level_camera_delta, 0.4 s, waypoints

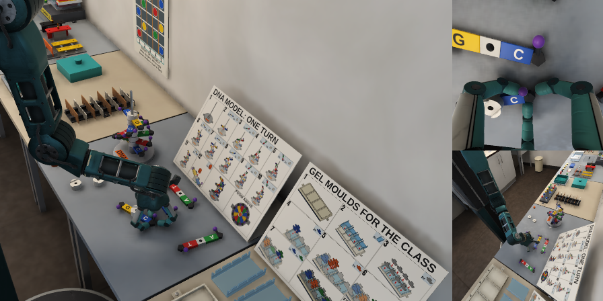R -131 1018 941, 0 100 0, 30 0 -96, 28, tips 0 -22 136, 20 11 136, -20 11 136. Base. Camera 1016, 5 61 79, 100 -8 0

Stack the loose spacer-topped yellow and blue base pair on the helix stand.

R500500500500500500495t500499500i494497500m500499500 B500500500
